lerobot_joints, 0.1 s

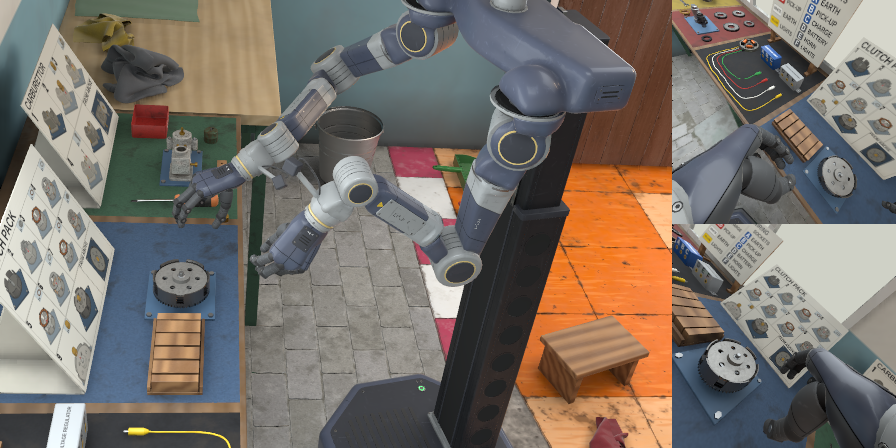R joints 56 50 -106 92 -3 -41 63, 565 -148 114, 34 3 -94, 92 18 34, 68, tips 15 5 124, 23 89 125, 6 88 125, -10 41 66, -21 39 59. L joints -32 16 28 114 -4 -92 74, 497 117 224, 31 -65 -70, -56 -72 41, 13, tips 15 -33 124, 24 -61 125, 7 -61 125, -10 -41 66, -22 -39 59. Torso joints 702. Base. Camera 851 1349 1233, -30 -75 -59, -95 30 10
{"right_j1.pos": 55.7, "right_j2.pos": 49.8, "right_j3.pos": -105.7, "right_j4.pos": 92.4, "right_j5.pos": -2.6, "right_j6.pos": -41.4, "right_j7.pos": 63.1, "right_grip.pos": 71, "right_thumb_x.pos": 15.4, "right_thumb_y.pos": 5.3, "right_thumb_z.pos": 124.3, "right_index_x.pos": 23.4, "right_index_y.pos": 88.6, "right_index_z.pos": 125.3, "right_middle_x.pos": 6.3, "right_middle_y.pos": 87.6, "right_middle_z.pos": 125.2, "right_ring_x.pos": -9.7, "right_ring_y.pos": 40.5, "right_ring_z.pos": 66.2, "right_little_x.pos": -20.9, "right_little_y.pos": 38.8, "right_little_z.pos": 59.4, "left_j1.pos": -31.6, "left_j2.pos": 15.8, "left_j3.pos": 27.5, "left_j4.pos": 114.0, "left_j5.pos": -3.9, "left_j6.pos": -91.6, "left_j7.pos": 74.1, "left_grip.pos": 13, "left_thumb_x.pos": 14.7, "left_thumb_y.pos": -33.2, "left_thumb_z.pos": 124.2, "left_index_x.pos": 23.8, "left_index_y.pos": -60.6, "left_index_z.pos": 125.4, "left_middle_x.pos": 6.6, "left_middle_y.pos": -61.1, "left_middle_z.pos": 125.1, "left_ring_x.pos": -10.3, "left_ring_y.pos": -40.6, "left_ring_z.pos": 66.0, "left_little_x.pos": -21.7, "left_little_y.pos": -38.8, "left_little_z.pos": 59.5, "t1.pos": 701.6, "forward.pos": 0.0, "left.pos": 0.0, "turn_left.pos": 0.0}

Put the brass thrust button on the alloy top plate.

{"right_j1.pos": 62.5, "right_j2.pos": 51.9, "right_j3.pos": -110.1, "right_j4.pos": 94.5, "right_j5.pos": -1.5, "right_j6.pos": -36.8, "right_j7.pos": 61.1, "right_grip.pos": 61, "right_thumb_x.pos": 15.4, "right_thumb_y.pos": 11.1, "right_thumb_z.pos": 124.4, "right_index_x.pos": 23.4, "right_index_y.pos": 83.6, "right_index_z.pos": 125.3, "right_middle_x.pos": 6.3, "right_middle_y.pos": 82.6, "right_middle_z.pos": 125.2, "right_ring_x.pos": -9.7, "right_ring_y.pos": 39.5, "right_ring_z.pos": 66.2, "right_little_x.pos": -20.9, "right_little_y.pos": 38.8, "right_little_z.pos": 60.4, "left_j1.pos": -31.6, "left_j2.pos": 15.8, "left_j3.pos": 27.5, "left_j4.pos": 114.0, "left_j5.pos": -3.9, "left_j6.pos": -91.6, "left_j7.pos": 74.1, "left_grip.pos": 13, "left_thumb_x.pos": 14.7, "left_thumb_y.pos": -33.6, "left_thumb_z.pos": 124.5, "left_index_x.pos": 23.8, "left_index_y.pos": -60.6, "left_index_z.pos": 125.3, "left_middle_x.pos": 6.6, "left_middle_y.pos": -60.9, "left_middle_z.pos": 125.0, "left_ring_x.pos": -10.3, "left_ring_y.pos": -40.6, "left_ring_z.pos": 66.0, "left_little_x.pos": -21.1, "left_little_y.pos": -38.9, "left_little_z.pos": 59.1, "t1.pos": 701.4, "forward.pos": 0.0, "left.pos": 0.0, "turn_left.pos": 0.0}
